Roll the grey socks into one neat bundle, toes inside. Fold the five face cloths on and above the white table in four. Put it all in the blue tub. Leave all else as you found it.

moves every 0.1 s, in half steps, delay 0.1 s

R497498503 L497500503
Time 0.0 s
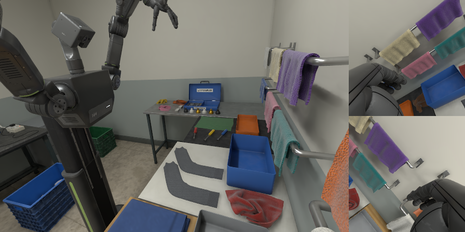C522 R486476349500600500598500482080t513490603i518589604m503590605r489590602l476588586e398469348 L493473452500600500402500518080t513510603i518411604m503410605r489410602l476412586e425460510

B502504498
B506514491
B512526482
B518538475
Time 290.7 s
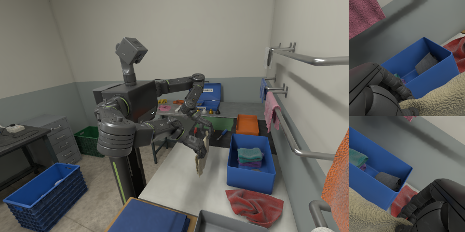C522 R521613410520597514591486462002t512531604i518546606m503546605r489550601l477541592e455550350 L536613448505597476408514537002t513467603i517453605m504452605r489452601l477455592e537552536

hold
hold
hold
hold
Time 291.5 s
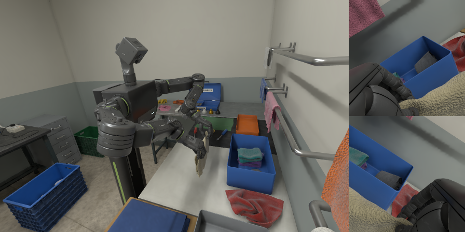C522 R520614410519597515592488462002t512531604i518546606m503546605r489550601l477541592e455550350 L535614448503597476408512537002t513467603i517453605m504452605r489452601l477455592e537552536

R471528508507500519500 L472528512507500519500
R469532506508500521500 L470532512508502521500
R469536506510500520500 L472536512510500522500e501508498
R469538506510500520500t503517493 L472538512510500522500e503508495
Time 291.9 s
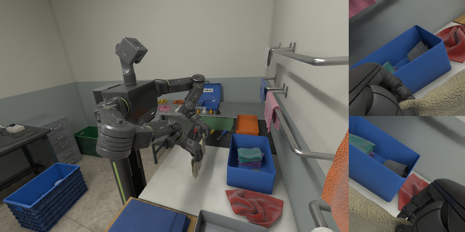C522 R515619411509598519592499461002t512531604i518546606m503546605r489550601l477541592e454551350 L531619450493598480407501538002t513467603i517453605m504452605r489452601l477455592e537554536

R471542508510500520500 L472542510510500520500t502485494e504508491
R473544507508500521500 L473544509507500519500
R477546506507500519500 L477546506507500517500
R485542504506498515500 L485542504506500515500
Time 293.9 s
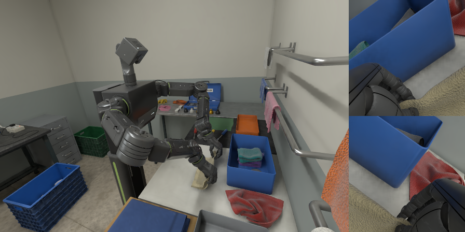C522 R530646404496598520592511462002t512531604i518546606m503546605r489550601l477541592e465562356 L546646443483598489408489538002t513468603i517453605m504453605r489452601l477455592e538565524

R514530496492500492500 L513530494501500489500
R510524497494500493500 L507524496500500492500
L503514497500500494500
R500508500 L500508500
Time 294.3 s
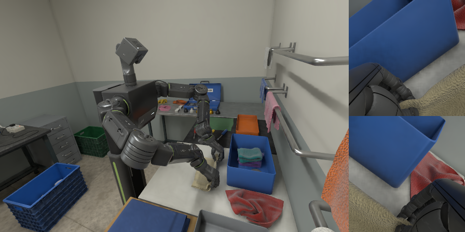C522 R533651403500599516592506462002t512531604i518546606m503546605r489550601l477541592e467567358 L549651442489599489408494538002t513467603i517453605m504453605r489452601l477455592e538569522

Re505496503
hold
hold
hold
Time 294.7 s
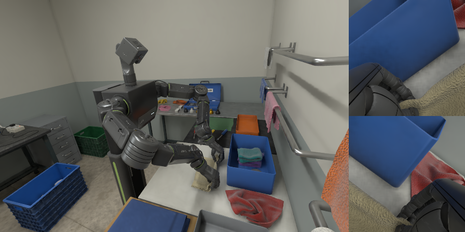C522 R533652403500599515592505462002t512531604i518546606m503546605r489550601l477541592e467567358 L549652442490599489408495538002t513467603i517453605m504453605r489452601l477455592e538570522

Lt501486494
R498498501499500498500t502508496i500497498m500502499r500504501l498506501 L498498501499500498500t501494498i500503499m500498500r500495501l498495501
R498498501497500497500t501492500i500511500m500513500r500511501l497517502 Lt500509501i500490501m500488501r500487501l498488501
Rt501481501i500519500m500518500r500513501l500526500 L498498501499500496500t500520501i500481500m500483500r500482501l500481501
R499498502498500494500t500478501i500520500m500516500r500511500 L498498501497500497500t499522501i500480500m500485500l500482500
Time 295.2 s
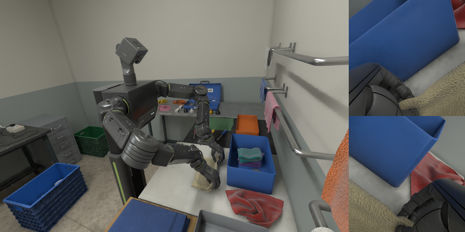C522 R533652403501599515592504462010t513529603i518551605m503553605r489556602l474551594e467567358 L549652442491599489408495538011t513471604i518448606m504446605r489444602l476447593e538570522

R499498502498500494500t500485500m500511500r500509500 L498498501497500495500t499515500i500488499m500490499r500491500
R498498501498500494500t500494500i500505500r500506500l501506499 L499500502497500495500i500496500m500495500l501493499
R498498501497500495500 L499500502498500494500
R498498501497500495500 L498498501498500494500
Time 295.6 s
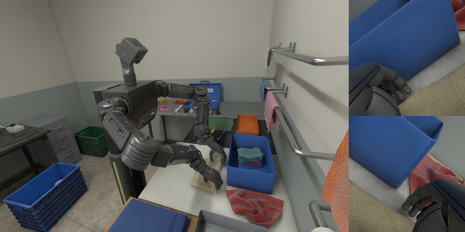C522 R533652403504599514592501462044t513511604i518568606m503567605r489567602l476569592e467568358 L549652442493599488408498538044t512489604i518432605m504433605r489432602l477431592e538571522

R500494500496500493500 L498494501498500492500
R500490500498500492500 L500490500495500491500
R500486500497500490500 L500486500495500491500
R498482501497500490500 L500482500495500491500e501494504
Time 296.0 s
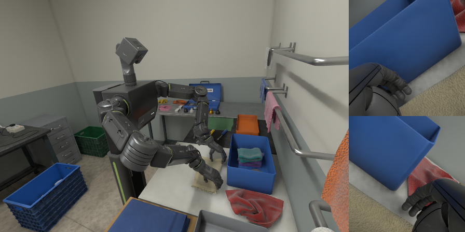C522 R534651403508599512592497462044t513511605i518568606m503567605r489568602l477570592e466569358 L549651442497599486408503538044t512489604i518432605m504432605r489432602l477430592e537572523

R498480501495500491500 L498478501496500493500e502490499
R494476500 L496474501498500492500
R491472498498500494500 L493472504498500494500
R489470497498500494500 L491470505498500494500
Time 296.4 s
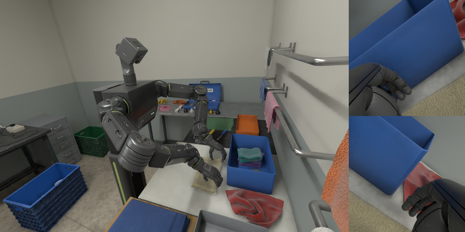C522 R533648402512599510592493462044t513511605i518568606m503567605r489568602l477570592e465568357 L549648442502599485408507538044t512489604i518432605m504432605r489432602l477430592e538570523

R489468497 L491468505
R489472497 L491472505499500496500
R491476496498500499500 L492478502
L495486503
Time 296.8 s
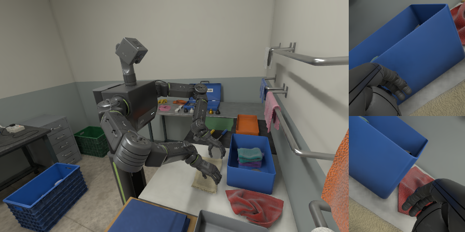C522 R532643402514598510592490462044t513511605i518568606m503567605r489568602l477570592e462566355 L548643442504599484408510538044t512489604i518432605m504432605r489432602l477430592e538568525

R496492499
hold
L498498501
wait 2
R495494497499500498500 L496496501500506500500t500505500i500495500m500495500r500495500l500495499
R494488491499500496500e492490494 L494494500501512498500t500508500i500492500m500492500r500492500l500494499
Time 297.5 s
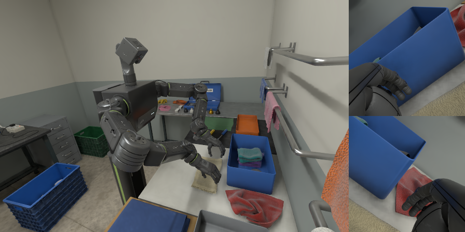C522 R531642401515599509592490462044t513511605i518568606m503567605r489568602l477570592e461566354 L548642442504599484408510538044t512489604i518432605m504432605r489432602l477430592e538568525

R491478482498500494500 L491490498503520497500
R489470476498500492500 L489488497505528497500
R488462470497500490500 L486486495507536496500e503472503
R485454469495500489500 L484486494507540494500e504466499
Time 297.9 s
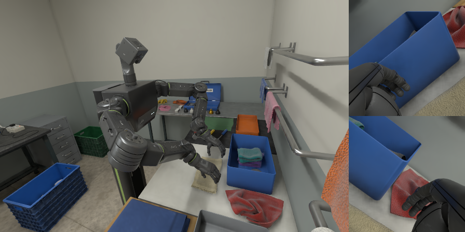C522 R531639399517598508592487462044t513511605i518568606m503567605r489568602l477570592e459564352 L547641442504599485412511546059t512497604i518425606m504425605r489424602l477424591e538566526

R487448466494500487500 L483486492509542494500e504468499
R489446466494500487500 L481488491509544494500e503470497
R492442469494500487500 L481490491509544495500e503472495
R492440471495500489500 L483490490509544495500e503466489
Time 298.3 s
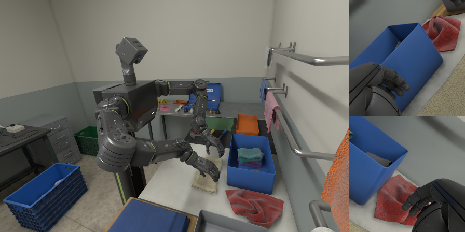C522 R529632394524597506591480463044t513511605i518568606m503567605r489568602l477570592e452560349 L544639441504599489425511566060t512497604i518425605m504425605r489424602l477424591e539561526

R493436475495500489500 L483494490507544496500e503466489
R496434478497500488500 L482496488507546496500
R499430480496500486500 L480498489506548498500
R501426479496500486500 L480500487504550499500
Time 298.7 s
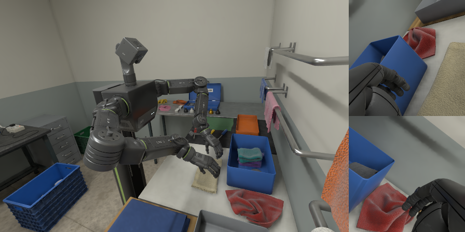C522 R528622389530595503589473463044t513511605i518568606m503567605r489568602l477570592e445556346 L542638439504600492444509583060t512497604i518425605m504425605r489424602l477424591e539556525

R503420479496500486500e467468492 L479502485504550501500
R505416480496500486500 L479504483504550501500
R507412481496500485500 L477506483504550501500
R508410483496498485500 L479506483502552501500
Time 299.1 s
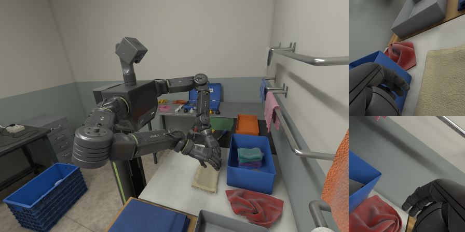C522 R529609385537593501587466464044t513511605i518568606m503567605r489568602l477570592e439552345 L539639436502600494469506595060t512497604i518425605m504425605r489424602l477424591e539551520

R508408485496498485500 L481506482502552501500
R509408487496498486500 L483506484502550501500
R510408491496500486500e481472499 L486508485504546499500
R509408495497500488500e488466503 L488510487504540499500
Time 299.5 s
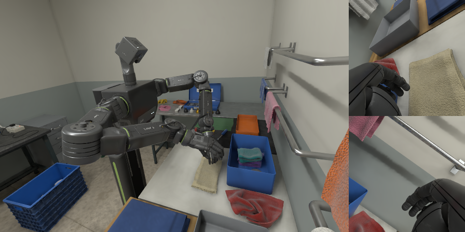C522 R531595382544590500584458465044t513511605i518568606m503567605r489568602l477570592e434548344 L535640433500600495498505600060t512497604i518425605m504425605r489424602l477424591e539544511

R511406501497500488500 L489512489502532499500
R512406505497500490500 L491512488502526499500
R515404510497500490500 L491514488502522499500
R516404514497500490500 L491518488502520499500e496516470
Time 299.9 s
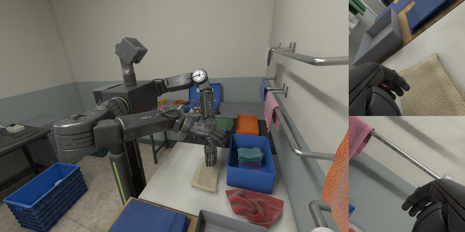C522 R533580381550587498581453466044t513511605i518568606m503567605r489568602l477570592e432543344 L534642431500600497518503598060t512497604i518425605m504425605r489424602l477424591e537542502

R517404518495500491500 L491520490500520500500
R518406520495500491500e518456514 L494520491500518500500
R518410522495500491500 L495520495500518500500
R519412524 L495520497502518499500
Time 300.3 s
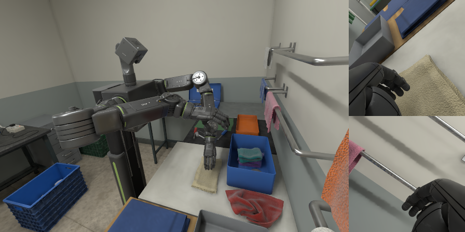C522 R536565383554584497579448467044t513511605i518568606m503567605r489568602l477570592e434537346 L533645429500600497529503596060t512497604i518425605m504425605r489424602l477424591e536544498

R518418522496500493500 L498518499502516499500e498520486
R518426522 L498518499e500522492
R520430521498500494500 L498518501500506500500e502524499
R522434521498500494500 L498516501e503524503
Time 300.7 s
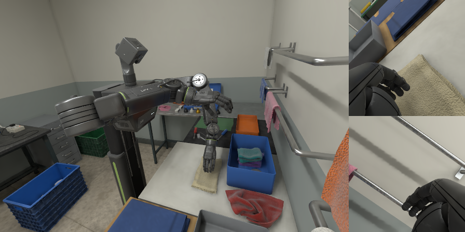C522 R540552386557582495577445468044t513511605i518568606m503567605r489568602l477570592e437531348 L532648428499600499537502593060t512497604i518425605m504425605r489424602l477424591e536547495

R523438523 L499516502
R523442523499500496500 L499516502
R523448523 L499514502
R520454521499500496500 L499512502
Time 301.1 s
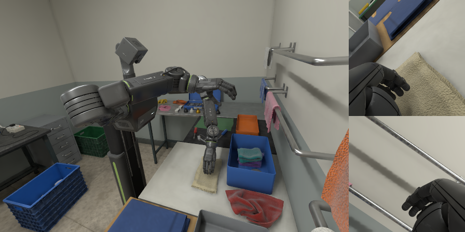C522 R544542390559581495576443468044t513511605i518568606m503567605r489568602l477570592e441525351 L532651428499600499538502592060t512497604i518425605m504425605r489424602l477424591e536551496

R517464518 L499510502
R512474515 Le503518505
L499504502
R502490506
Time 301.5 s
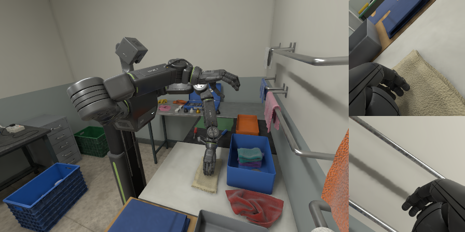C522 R547536392560580494575442468044t513511605i518568606m503567605r489568602l477570592e445522353 L532653428499600498538502592060t512497604i518425605m504425605r489424602l477424591e537553496

hold
hold
hold
L498498501
hold
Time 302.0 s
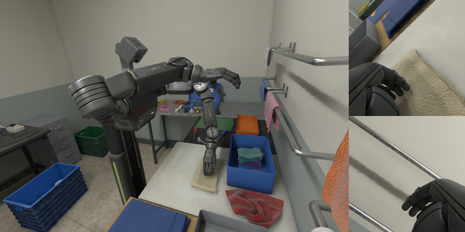C522 R547535392560580494575442469044t513511605i518568606m503567605r489568602l477570592e445521354 L532654428499600498538502592060t512497604i518425605m504425605r489424602l477424591e537554497

L498502501
L499506502
L499508502
L499510502
L499510502
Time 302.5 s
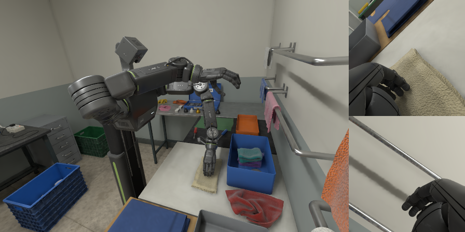C522 R547535392560580494575442469044t513511605i518568606m503567605r489568602l477570592e445521354 L532655428499600498538502592060t512497604i518425605m504425605r489424602l477424591e537554497

L498510501
hold
hold
hold
Lt501495500i500502500m500503500r500503500l500504501
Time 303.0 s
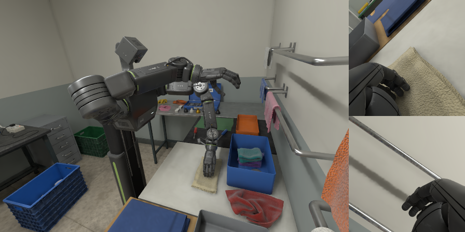C522 R547535393560580494575442469044t513511605i518568606m503567605r489568602l477570592e445521354 L532656428499600498538502592060t512498604i518425605m504425605r489424602l477424591e537556496

Lt501493500i500504500m500505500r500505500l500507501
Li500504500
Lt500494500i500505500m500505500r500505500l499504500
Lt500494500i500505500m500505500r500505500l499503500
Li500505500m500505500r500505500l500503500
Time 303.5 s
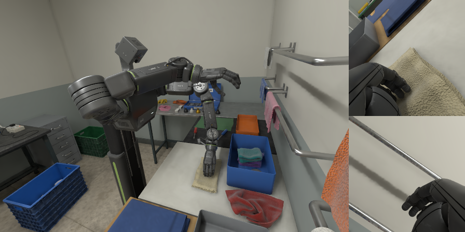C522 R547535392560580494575442469044t513511605i518568606m503567605r489568602l477570592e445521354 L532656428499600498538502592051t513493604i518428605m504429605r489429602l477431592e537556496

Lt500494500i500505500m500505500r500505500l500504500
Li500505500m500505500r500505500
Lt500495500i500505500m500505500r500505500l500503500
Li500505500m500505500r500505500l500503500
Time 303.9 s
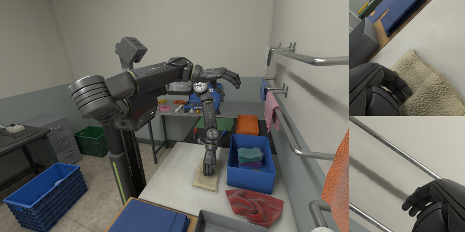C522 R547535393560580494575442469044t513511605i518568606m503567605r489568602l477570592e445521354 L532656428499600498538502592041t512488604i518433605m504434605r489435602l477436592e537556496

Lt500496500i500505500m500505500r500505500l500504500
Lt500496500i500506500m500505500r500505500l500504500
Lt500496500i500505500m500505500r500505500l500504500
Lt500495500i500506500m500504500r500505500l500505500
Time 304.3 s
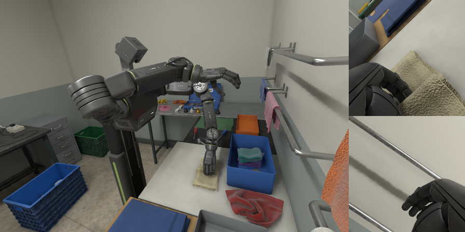C522 R547535393560580494575442469044t513511605i518568606m503567605r489568602l477570592e445521354 L532656428499600498538502592033t512485604i518439605m504440605r489441602l477440592e537556496

Li500506500m500504500r500506500l500505500
Lt500495500i500506500m500504500r500506500l500506500
Lt500495500i500506499m500504500r500506500l500506500
Lt500495500i500507499m500504500r500506500l500506500
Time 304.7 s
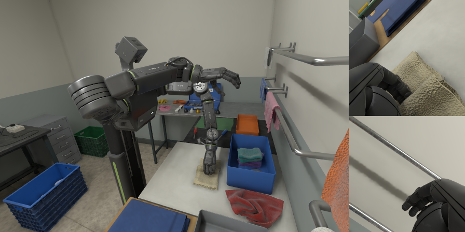C522 R547535393560580494575442469044t513511605i518568606m503567605r489568602l477570592e445521354 L532656428499600498538502592024t512482604i518445606m504445605r489447602l477446592e537556496

Lt500494500i500506500m500504500r500506500l500506500
Lt500494500m500504500r500506500l500506500
Lt500493500i500506500m500504501r500507499l500506500
Lt500492499i500507499m500504500r500507499l500506500
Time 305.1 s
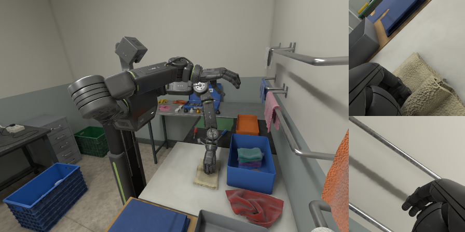C522 R547535393560580494575442469044t513511605i518568606m503567605r489568602l477570592e445521354 L532656428499600498538502592017t512479605i518450606m504449605r489454603l477453592e537556496

Lt500497499i500508499m500505500r501506499l500505499
Li500508498m500506499
Li500503499m500506500
L499504504m500506499
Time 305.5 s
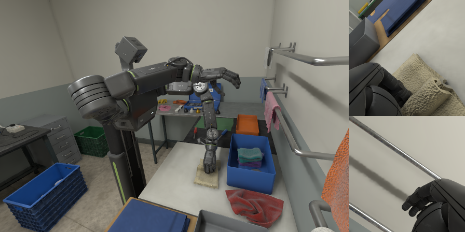C522 R547535392560580494575442469044t513511605i518568606m503567605r489568602l477570592e445521354 L532656428499600498538502592013t512480605i518455606m504454606r489460602l477460592e537556496

Lm500506499
Lt501491499i500504499m500502499
Lt501484497i499507498m500503498
Lt502478494i499511496m500505497
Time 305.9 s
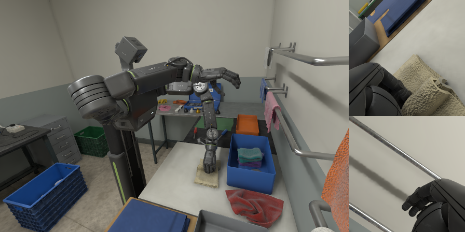C522 R547535392560580494575442469044t513511605i518568606m503567605r489568602l477570592e445521354 L532656428499600498538502592011t513480605i518456606m504456606r490461602l477460591e537556496

Lt502476493i499512495m500506497
Lm500507497
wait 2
Li497511495
Lt501477492
hold
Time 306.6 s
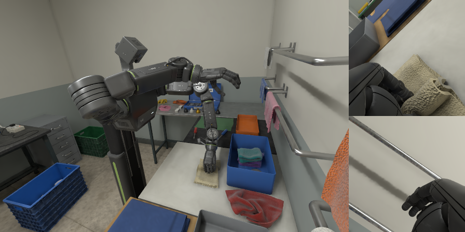C522 R547535393560580494575442469044t513511605i518568606m503567605r489568602l477570592e445521354 L532656428499600498538502592007t513477605i519457605m502457605r490461602l477460591e537556496

hold
Lt502478493
Lm502507497
hold
hold
